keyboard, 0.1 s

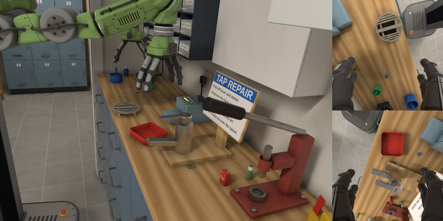R -3 240 790, 0 100 0, 71 0 70, 126, tips 18 -74 147, 18 74 147, -18 74 147, -18 -74 147. L -144 259 1193, 0 100 0, -100 0 7, 126, tips 18 74 147, 18 -74 147, -18 -74 147, -18 74 147. Base. Camera 477, 2 39 92, 100 -6 0

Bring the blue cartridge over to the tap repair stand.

B 2 25 0.0
